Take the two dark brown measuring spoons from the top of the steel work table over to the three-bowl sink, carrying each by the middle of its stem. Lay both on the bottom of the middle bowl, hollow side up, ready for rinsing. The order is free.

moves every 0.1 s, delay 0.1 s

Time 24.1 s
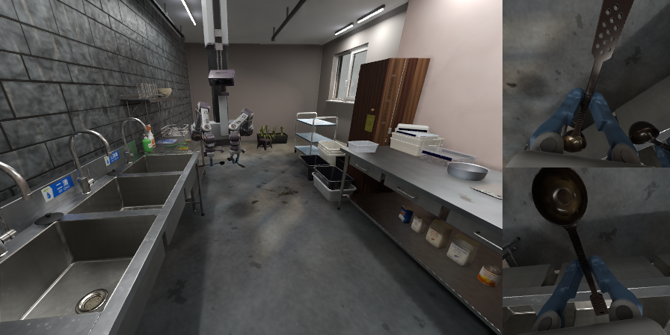C521 R420620575500600500525500403007e403528624 L461621587500600499420500441007e482542641

B482430479
B484432479
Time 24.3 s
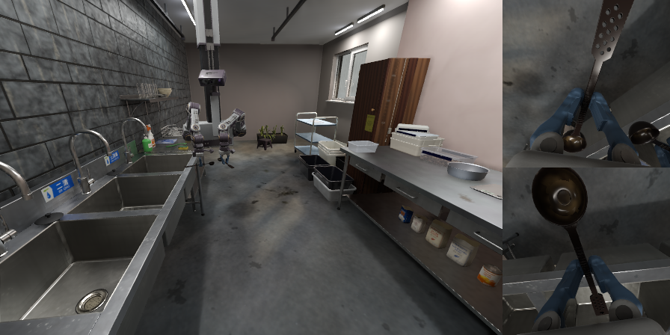C521 R406620574500600500523500403007e395528623 L447621585500600500418500443007e474542639

B485433480
B486435480
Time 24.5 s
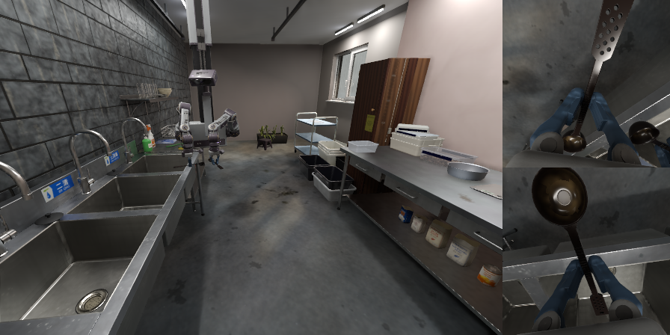C521 R384620572500600500519500402007e371528622 L426621582500600499416500446007e451542634

B488437481
B489439482
